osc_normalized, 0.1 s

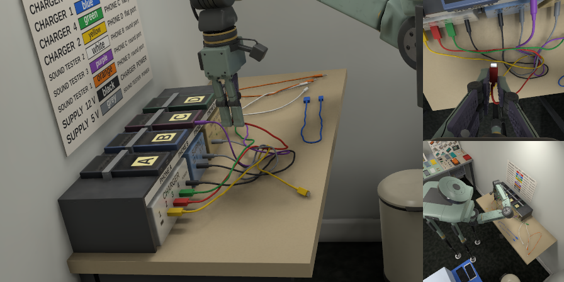R 398 369 958, 0 -1 -100, 58 -82 1, 11. Base. Camera -564 892 1360, 83 -40 -38, -49 -86 -17

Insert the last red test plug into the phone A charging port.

[-0.065, 0.126, 0.004, 0.001, 0.004, 0.046, 1.00, 0.000, 0.000, 0.000]
